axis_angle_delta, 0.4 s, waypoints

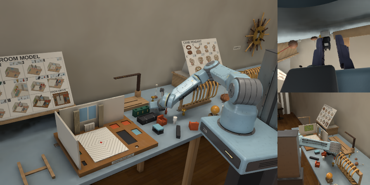R 237 -529 1, 4 -79 -61, 100 5 0, 22. Base. Camera 794 753 702, -29 -87 -40, -96 29 7

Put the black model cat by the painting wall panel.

position: 0.0 0.0 0.0; gripper: 0.1
base: 0.0 0.0 0.0
